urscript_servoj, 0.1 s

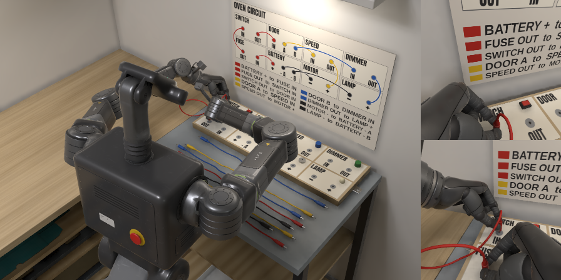R joints 91 0 -101 73 43 -46 117, 586 193 56, 6 61 -79, 99 -13 -2, 0, tips 15 37 125, 16 57 126, 7 45 63, -10 43 56, -22 42 51. L joints 74 35 -62 55 97 -51 11, 684 194 58, -10 -58 -81, -99 13 2, 0, tips 15 -37 124, 16 -57 126, 7 -45 63, -10 -43 56, -22 -42 51. Torso joints 226. Base. Camera -581 -671 1186, 61 45 -65, 56 -82 -5
servoj([1.5848, -0.0030, -1.7629, 1.2758, 0.7534, -0.8081, 2.0504]) # right
rq_move(255) # right
set_thumb([0.015, 0.037, 0.125]) # right
set_index([0.016, 0.057, 0.126]) # right
set_middle([0.007, 0.045, 0.063]) # right
set_ring([-0.010, 0.043, 0.056]) # right
set_little([-0.022, 0.042, 0.051]) # right
servoj([1.2986, 0.6101, -1.0848, 0.9663, 1.6851, -0.8925, 0.1903]) # left
rq_move(255) # left
set_thumb([0.015, -0.037, 0.124]) # left
set_index([0.016, -0.057, 0.126]) # left
set_middle([0.007, -0.045, 0.063]) # left
set_ring([-0.010, -0.043, 0.056]) # left
set_little([-0.022, -0.042, 0.051]) # left
set_torso([0.226])
set_base([0.000, 0.000, 0.0000])

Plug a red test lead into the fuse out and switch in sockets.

servoj([1.5754, -0.0053, -1.7665, 1.2720, 0.7466, -0.8068, 2.0533]) # right
set_thumb([0.017, 0.053, 0.119]) # right
set_index([0.019, 0.040, 0.120]) # right
servoj([1.2921, 0.6095, -1.0843, 0.9621, 1.6853, -0.8911, 0.1840]) # left
set_thumb([0.016, -0.052, 0.119]) # left
set_index([0.018, -0.042, 0.120]) # left
set_ring([-0.011, -0.043, 0.056]) # left
set_little([-0.021, -0.042, 0.051]) # left
